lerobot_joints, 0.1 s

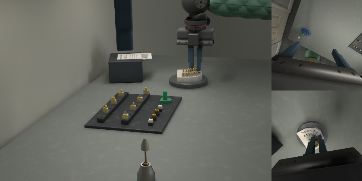R joints -18 77 23 109 80 -98 -59, 568 -694 55, 0 0 -100, -96 29 0, 13. L joints 108 33 -90 97 -74 97 -115, 773 72 319, 0 0 -100, 0 -100 0, 110. Torso joints 605. Base. Camera 762 699 437, 0 -95 -31, -100 1 -4
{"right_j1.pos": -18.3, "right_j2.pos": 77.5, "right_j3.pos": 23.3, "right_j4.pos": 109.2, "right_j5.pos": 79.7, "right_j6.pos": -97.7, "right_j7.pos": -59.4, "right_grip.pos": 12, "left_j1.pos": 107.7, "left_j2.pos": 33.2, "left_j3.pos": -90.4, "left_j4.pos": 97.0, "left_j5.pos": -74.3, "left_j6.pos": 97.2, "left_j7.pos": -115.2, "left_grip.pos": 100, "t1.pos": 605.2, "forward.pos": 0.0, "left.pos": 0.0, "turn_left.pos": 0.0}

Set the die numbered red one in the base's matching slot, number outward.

{"right_j1.pos": -18.5, "right_j2.pos": 77.2, "right_j3.pos": 23.0, "right_j4.pos": 109.1, "right_j5.pos": 79.4, "right_j6.pos": -97.2, "right_j7.pos": -59.5, "right_grip.pos": 0, "left_j1.pos": 107.7, "left_j2.pos": 33.2, "left_j3.pos": -90.4, "left_j4.pos": 97.0, "left_j5.pos": -74.3, "left_j6.pos": 97.2, "left_j7.pos": -115.2, "left_grip.pos": 100, "t1.pos": 605.1, "forward.pos": 0.0, "left.pos": 0.0, "turn_left.pos": 0.0}
